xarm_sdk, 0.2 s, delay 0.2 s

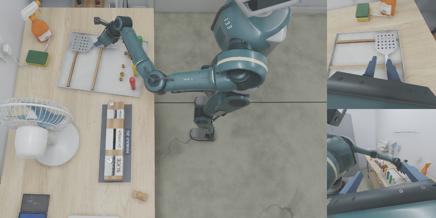R 275 -286 1283, 28 96 -7, 93 -25 27, 110. L 656 37 988, 63 5 -77, -17 -97 -20, 28. Base. Camera 267 732 2235, 3 -32 -95, -99 -17 3
right.set_servo_cartesian([274.9, -286.3, 1282.6, 104.8, -74.1, 149.7])
right.set_gripper_position(850)
left.set_servo_cartesian([655.7, 37.5, 987.5, -165.6, -37.2, -18.6])
left.set_gripper_position(216)
base.move(0.0, 0.0, 0.0)

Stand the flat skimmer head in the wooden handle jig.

right.set_servo_cartesian([274.9, -286.3, 1282.9, 104.8, -74.1, 149.8])
left.set_servo_cartesian([664.6, 22.7, 972.9, -179.8, -40.4, 1.4])
base.move(-0.1, -0.1, 0.0)
